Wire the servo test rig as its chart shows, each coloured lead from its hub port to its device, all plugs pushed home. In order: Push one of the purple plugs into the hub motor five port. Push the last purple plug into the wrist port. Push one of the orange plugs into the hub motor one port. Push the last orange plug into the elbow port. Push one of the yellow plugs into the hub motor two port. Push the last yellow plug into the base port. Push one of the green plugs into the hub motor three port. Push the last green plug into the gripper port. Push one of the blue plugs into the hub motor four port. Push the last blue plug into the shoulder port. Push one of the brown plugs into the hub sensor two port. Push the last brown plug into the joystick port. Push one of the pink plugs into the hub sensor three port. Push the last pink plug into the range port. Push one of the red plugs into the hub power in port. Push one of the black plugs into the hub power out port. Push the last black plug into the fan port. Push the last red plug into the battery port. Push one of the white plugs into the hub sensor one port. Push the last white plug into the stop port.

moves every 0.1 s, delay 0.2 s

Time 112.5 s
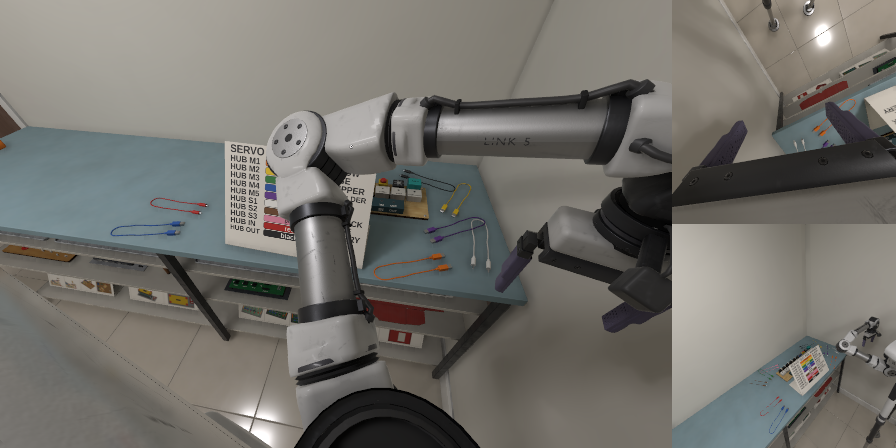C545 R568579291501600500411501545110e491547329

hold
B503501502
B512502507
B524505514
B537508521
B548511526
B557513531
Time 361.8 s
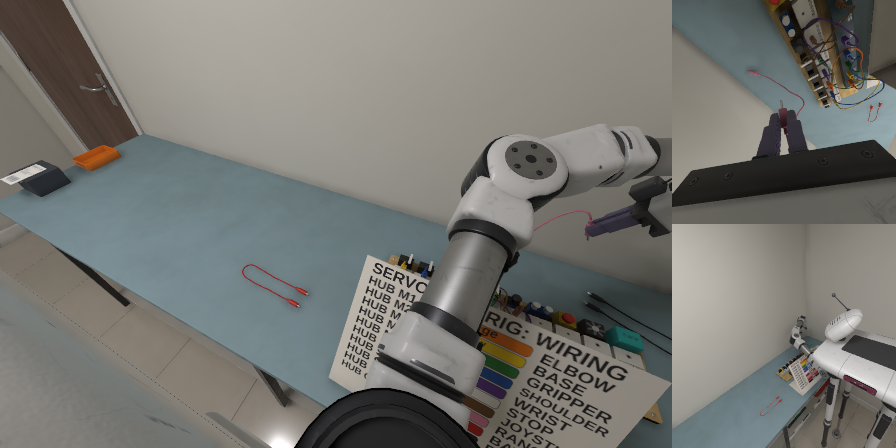C545 R626596338469590531430500429010e554550317

R500510480499489499500
R499509484499491500500
R499507489499494500500
R500504492499496500500
hold
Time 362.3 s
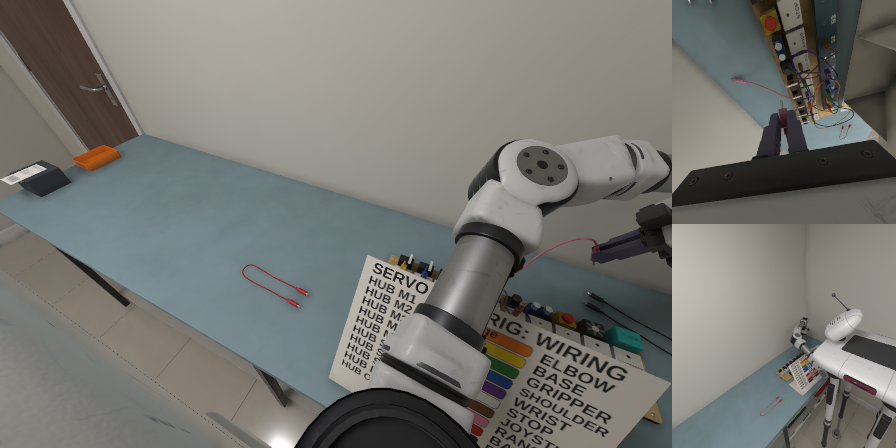C545 R626602327464591523446500416010e557551316

hold
R500500500
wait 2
R500501500500499500500
R499505498500497500500
R497512495501493502500e503501498
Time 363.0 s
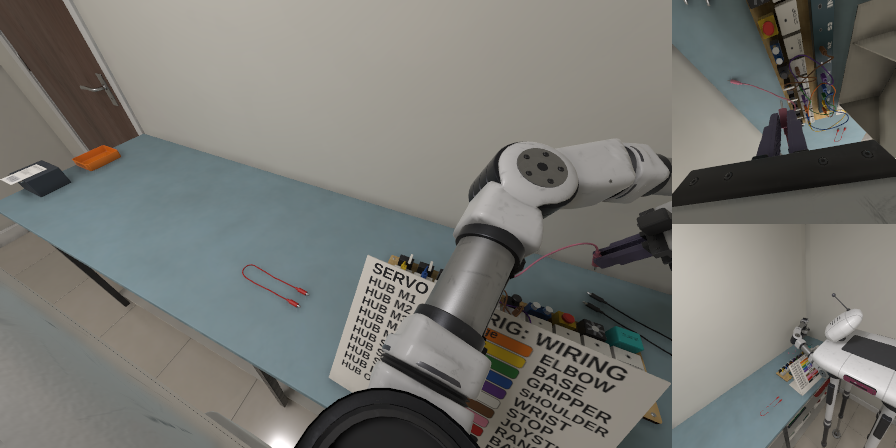C545 R626603326464591521448499415010e557551316

R494521491502487504500e507500495
R492528486503481505500e510501493
R489534482502474506500e511504493
R487538478502468508500e513507492
R485540475501462510500e514511493
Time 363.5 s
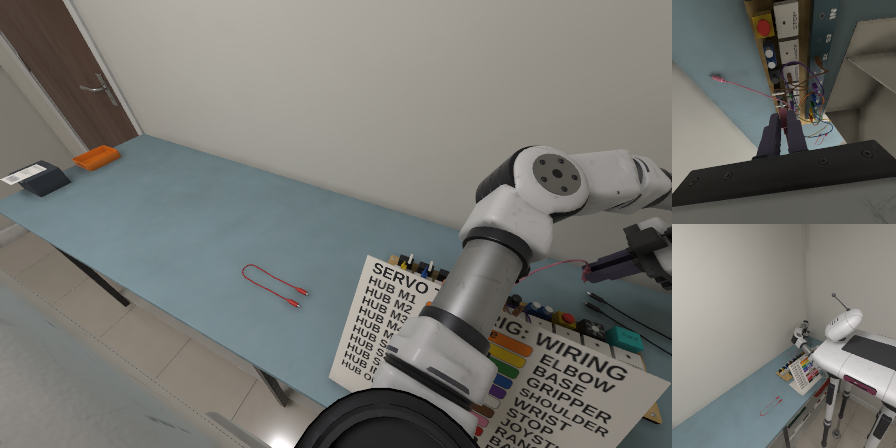C545 R623612322455588515467500406010e559552314

R487540472500458510500e512513495
R489537473498456510500e508516499
R492532474496456510500e504514501
R495528477495457509500e498514506
R499523480495460507500e493510509
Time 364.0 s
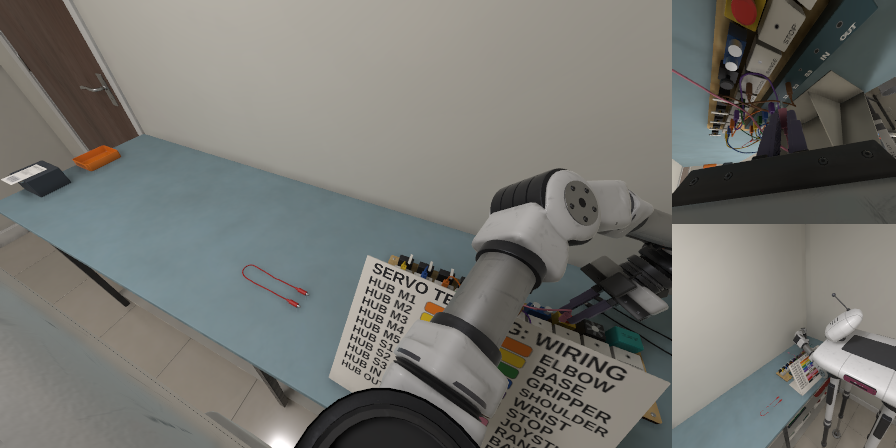C545 R617632309442578478534499406010e565558312

R501520485495464506500e490509511
R503515489495469504500e489504510
R504512492495475503500e490504509
R503508495496483502500e492502506
R502504498498491501500e496502504
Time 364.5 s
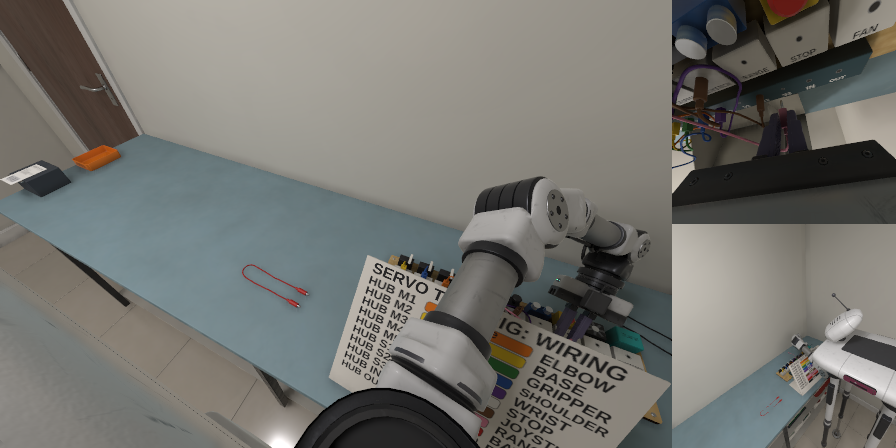C545 R617642300459568439583500444010e563562315

Re499500501
R500500500500499500500
hold
hold
hold
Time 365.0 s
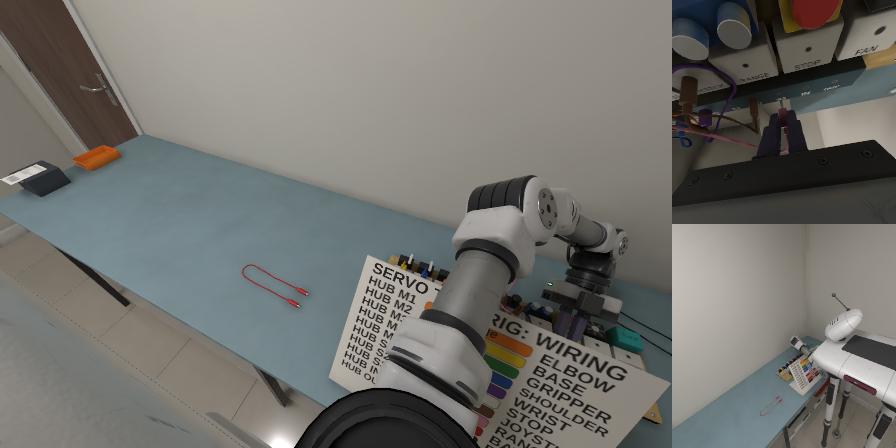C545 R617644300466566433589500455010e561563317

R499502499498500500500
R498504499497500501500e497511504
R498505500e497513505
R499505501e497508503
R500505500e498508503
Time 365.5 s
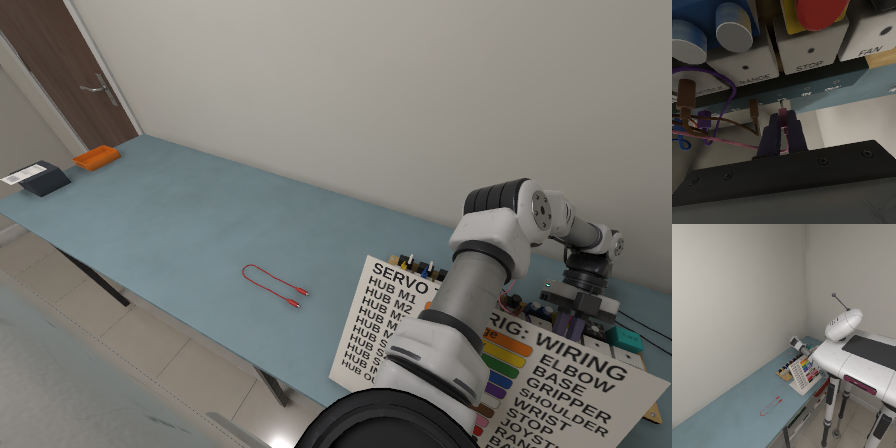C545 R617644299465564431589500455010e560565318

R500505499e496507503
R500504500e496507503
R500505500e498509503
R500505500e497509503
R500507500e498509502
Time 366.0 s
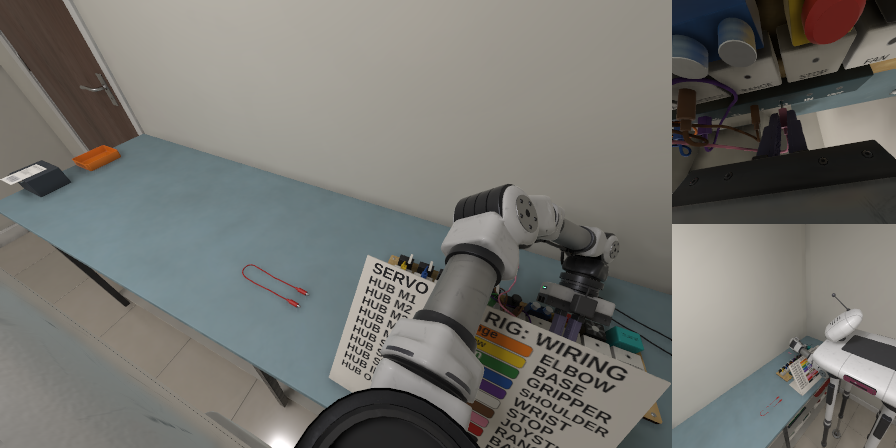C545 R617647299466564431589500455010e559569319

R499508500e497508502
R499509499501500500500e497509503
R499508499e498506502
R500510499501500499500
R499512499
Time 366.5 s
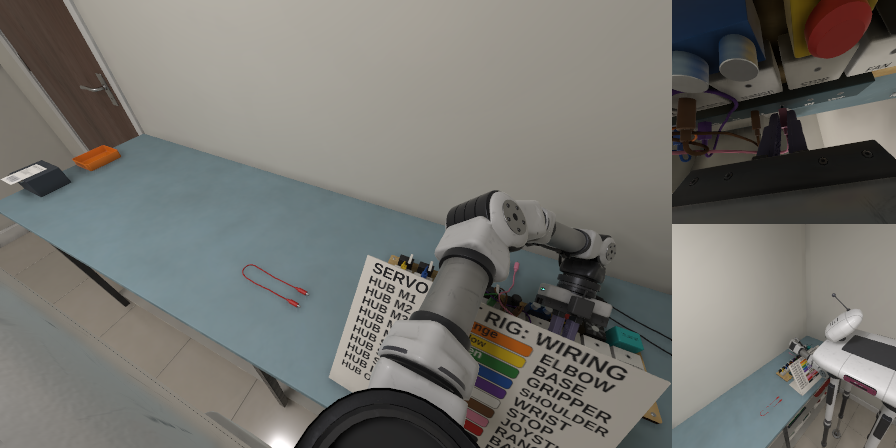C545 R617648300466564431589500455010e558573321

R499513499
hold
R499509499502500500500
R499506499
R500503499501500500500
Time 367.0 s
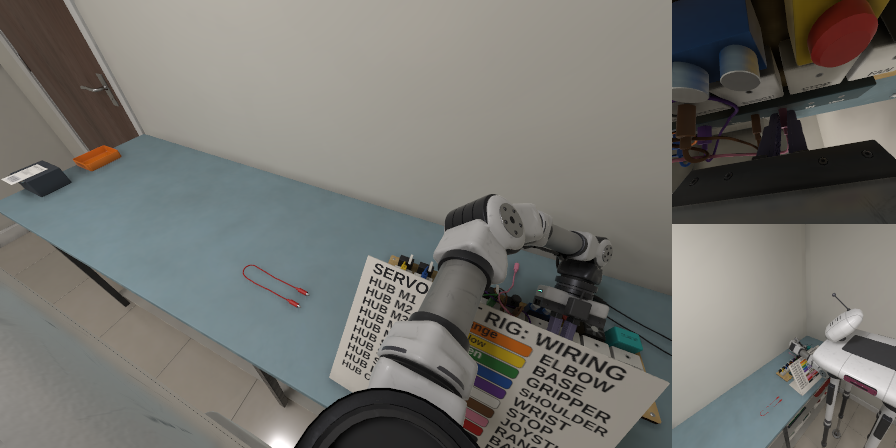C545 R617650300466564431589499455010e558575321

R500501500
R500500500500500500500
R499503499
R499506499
R500504499
R500502499
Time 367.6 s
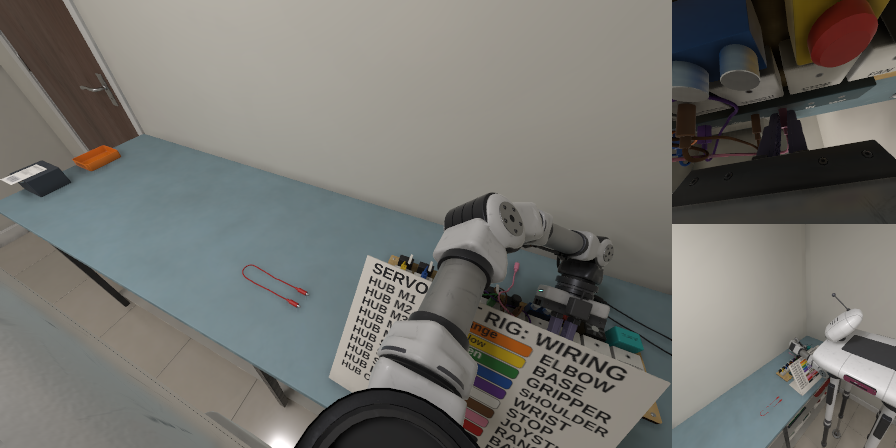C545 R617650299466564431589499455010e557575321

hold
hold
R500500500500500500500
hold
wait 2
R500500500500500500510
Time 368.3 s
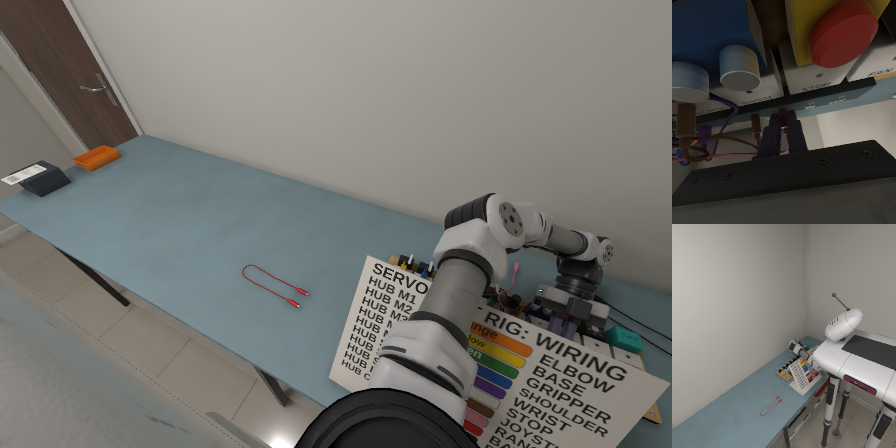C545 R617650299466564431589499455010e557575321

R500500500500500500509
hold
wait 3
R501500501
R501498502
R502493505
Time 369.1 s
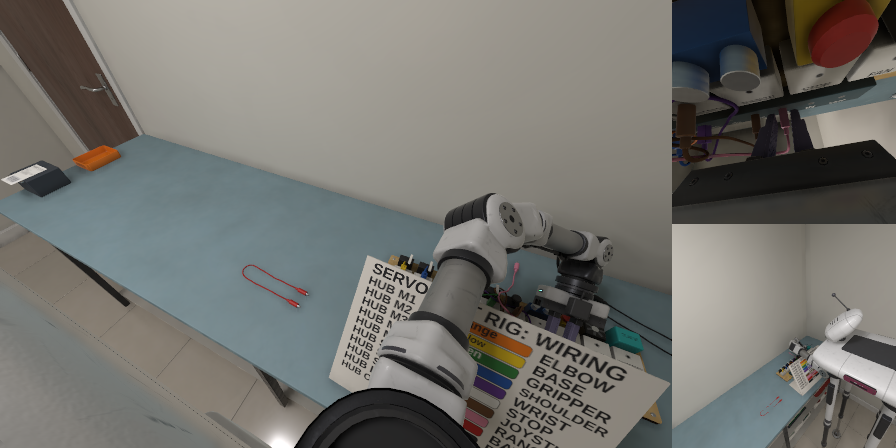C545 R617650299466564431589499455019e557575321

R504484509
R507475513502500499500
R508467518506500498500
R509463522511500495503
R509462527518500491500
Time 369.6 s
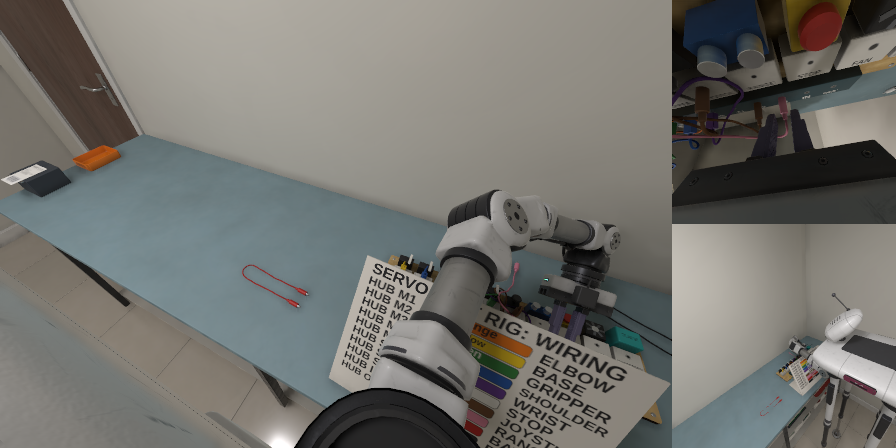C545 R619643304467565432590499455019e558573320

R510467532525501487500e480454501
R509474538532501484500e470461507
R509484542535502482500e464471510
R509492547537502481500e462481512
R508501549536503481500e463493513
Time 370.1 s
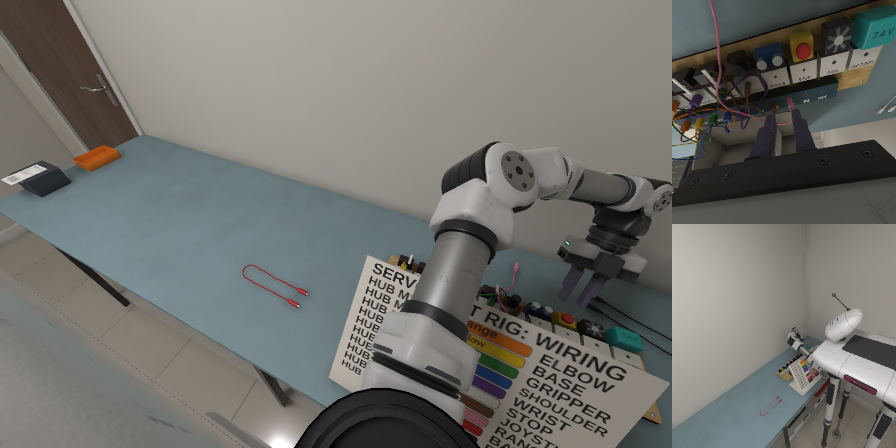C545 R624627319482592464589499454022e551554321

R508508551536504480500e465501514
R507515549534505481500e469507513
R508522544531504483500e478510510
R508530538527503484500
R508538532523503486500
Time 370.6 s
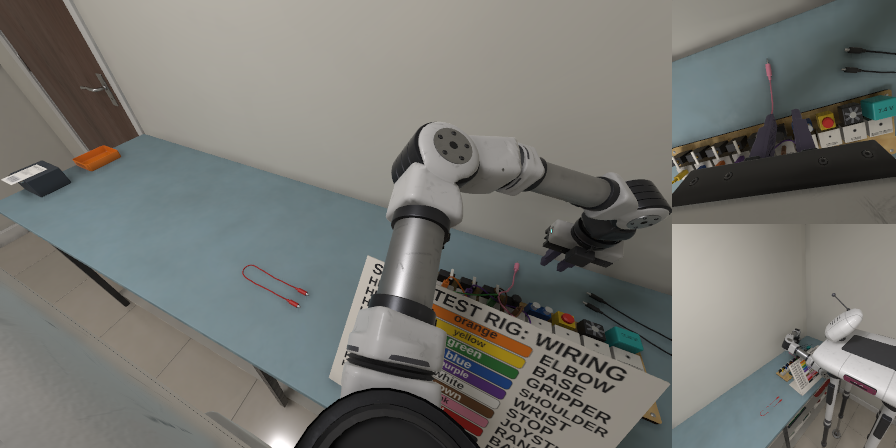C545 R628629343515596524586499449022e533550327

R507541526520502488500
R506540521517502490500
R505533516513501492500
R503524511509501494500
R502514507505500496500
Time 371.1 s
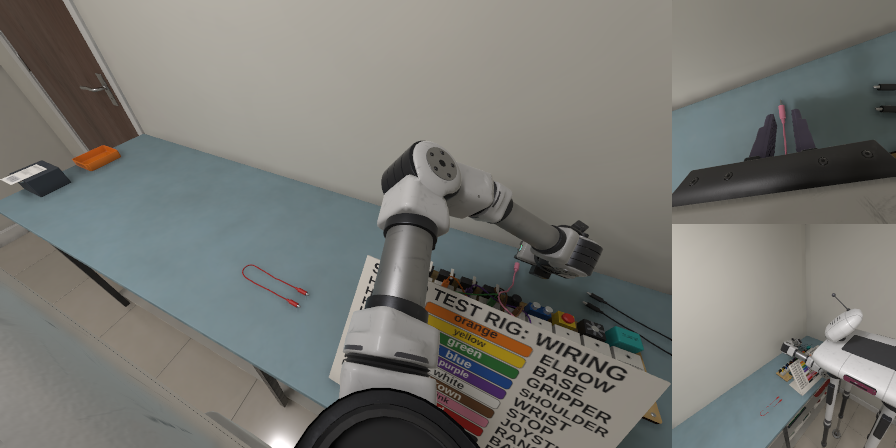C545 R632646357536576554584500445022e531559330

R500508504503500498500
hold
hold
hold
hold
